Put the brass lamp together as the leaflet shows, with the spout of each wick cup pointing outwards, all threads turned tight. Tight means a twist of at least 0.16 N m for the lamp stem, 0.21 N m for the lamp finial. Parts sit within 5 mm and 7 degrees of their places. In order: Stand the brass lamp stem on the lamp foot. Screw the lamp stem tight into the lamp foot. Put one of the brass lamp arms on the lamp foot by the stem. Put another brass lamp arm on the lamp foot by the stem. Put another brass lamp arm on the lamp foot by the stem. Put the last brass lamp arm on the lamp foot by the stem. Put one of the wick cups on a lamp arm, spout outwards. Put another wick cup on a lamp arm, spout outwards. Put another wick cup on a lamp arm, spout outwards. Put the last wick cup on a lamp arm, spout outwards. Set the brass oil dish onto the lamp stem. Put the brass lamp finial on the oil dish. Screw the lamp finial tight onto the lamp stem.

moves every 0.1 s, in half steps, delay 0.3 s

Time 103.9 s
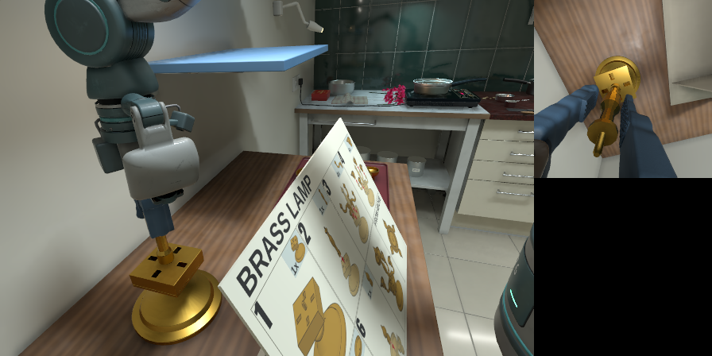C527 R461561332500600500575500434039e549460326

R504498520502388499500
R502498518500388500500
R499498518500388500500
R496496515499388502500
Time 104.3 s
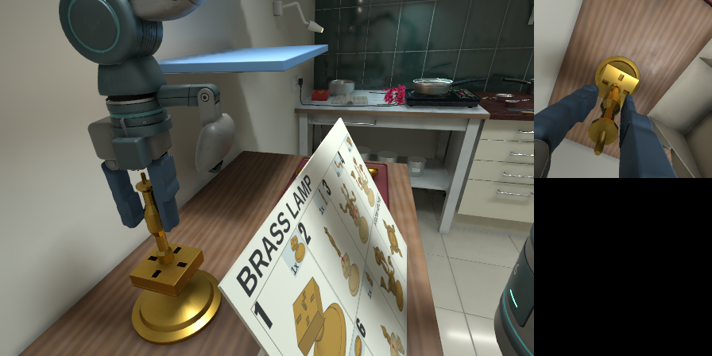C527 R462561336500600500600500508039e550459328

R491496513501386503500
R490496510502392501500
R490498503500420500500
R494498497500450500461
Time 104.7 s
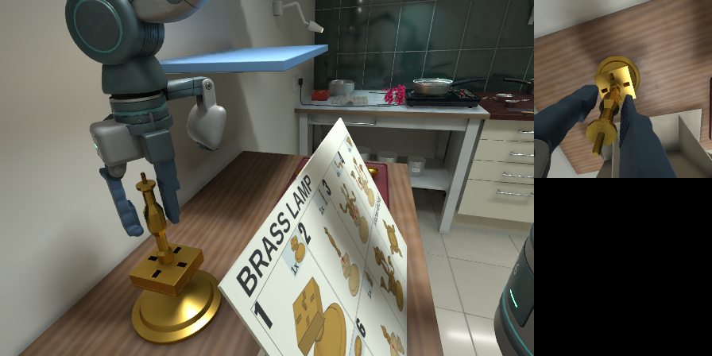C527 R461561339500600500563500577039e549461329

R499498496501476502500
hold
hold
hold
